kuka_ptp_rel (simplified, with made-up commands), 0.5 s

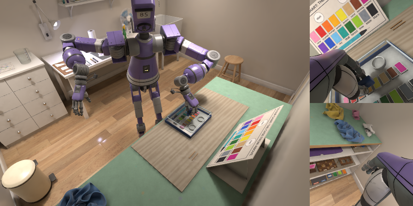R joints 85 116 -80 135 -122 52 -121, 312 -451 187, 0 0 -100, 91 -43 0, 96, tips 15 -12 123, 21 106 124, 4 106 125, -13 107 122. L joints 87 50 -94 123 33 -91 106, 447 189 75, 0 0 -100, -87 -49 0, 9, tips 15 -35 125, 24 -59 125, 6 -59 126, -10 -42 56. Torso joints 493. Base. Camera 1157 -237 854, -73 19 -65, 28 96 -3

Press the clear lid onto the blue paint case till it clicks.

R: PTP_REL {A1 -0.07, A2 -0.14, A3 -0.13, A4 -0.14, A5 -0.10, A6 -0.05, A7 0.03}
L: PTP_REL {A1 -0.79, A2 -1.28, A3 -0.21, A4 -1.22, A5 -0.69, A6 0.15, A7 0.40}
L: GRIP(0.0)
